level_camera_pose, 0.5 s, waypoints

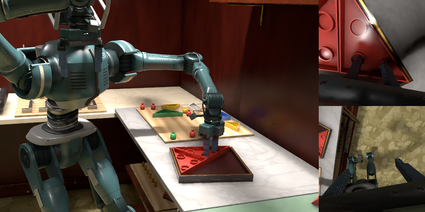R -221 201 1087, 0 100 0, -66 0 -75, 110. L 216 569 1390, 0 100 0, 68 0 73, 44. Base. Camera 600, 1 27 96, 100 -3 0
R445550522500600500434500425110 L554642598500600500568500573044 B500500500

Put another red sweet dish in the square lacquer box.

L554643598500600499568500573055
